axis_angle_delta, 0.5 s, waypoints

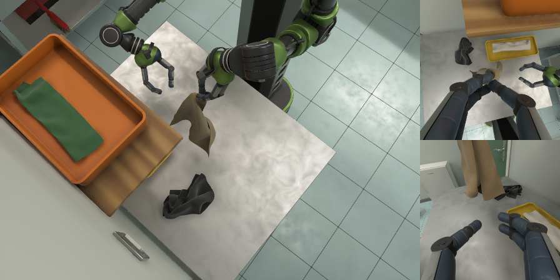R 435 -59 988, 28 86 -42, 95 -31 0, 28, tips 0 -23 145, 12 22 146, -12 22 147. L 430 123 1199, 43 -15 -89, -25 -97 4, 0, tips 0 6 145, 12 -3 147, -12 -4 147. Base. Camera 729 413 2141, -21 -19 -96, -66 75 0

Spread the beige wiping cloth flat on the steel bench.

right position: 0.0 0.0 0.0; gripper: 2.8; thumb: 0.0 0.0 0.0; index: 0.0 0.0 0.0; middle: 0.0 0.0 0.0
left position: 0.2 0.0 -0.3; rotation: 0.52 -0.50 -0.69 17.8; thumb: 0.0 -2.5 -1.5; index: 0.0 2.1 -1.2; middle: 0.0 2.2 -1.2
